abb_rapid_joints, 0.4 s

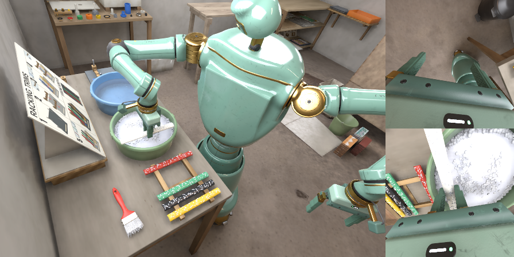R joints 90 49 -81 124 -133 115 56, 420 -189 907, 0 1 -100, -35 -94 -1, 23. L joints 42 120 -47 130 124 -76 58, 300 470 936, 1 0 -100, 34 -94 0, 110. Torso joints 255. Base. Camera 823 216 1520, -63 -33 -70, -59 79 15
T_ROB_R: MoveAbsJ [90.1,49.4,-80.5,123.9,-133.5,115.4,56.0], vmax, fine, tool0;
T_ROB_R: g_MoveTo 22.9;
T_ROB_L: MoveAbsJ [41.6,119.9,-46.8,129.6,124.2,-75.6,58.5], vmax, fine, tool0;
T_ROB_L: g_MoveTo 110.0;
Set_torso [255.1];
Set_base [0.0,0.0,0.0];

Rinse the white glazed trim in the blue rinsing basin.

T_ROB_R: MoveAbsJ [88.4,70.1,-79.5,130.6,-130.3,111.0,44.6], vmax, fine, tool0;
T_ROB_R: g_MoveTo 0.0;
T_ROB_L: MoveAbsJ [41.6,119.9,-46.8,129.6,124.1,-75.6,58.5], vmax, fine, tool0;
